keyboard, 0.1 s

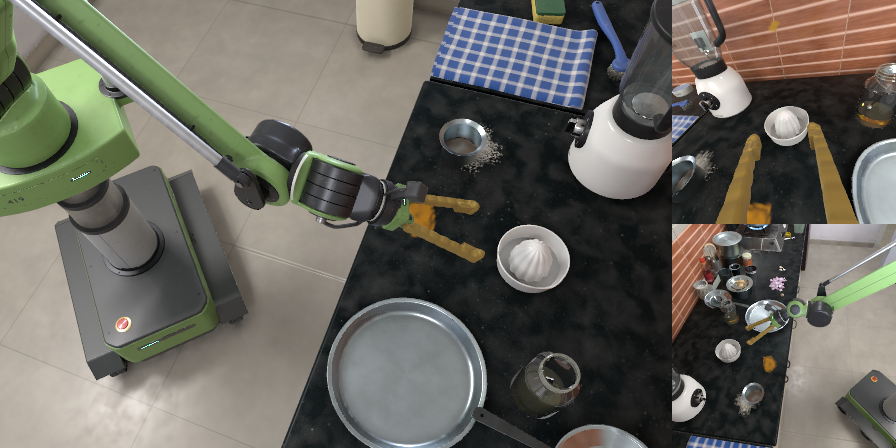R 174 800 425, 85 52 -2, -3 1 -100, 71. Camera 1768, -5 87 48, 100 6 0

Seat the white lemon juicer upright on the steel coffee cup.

> d21 f8
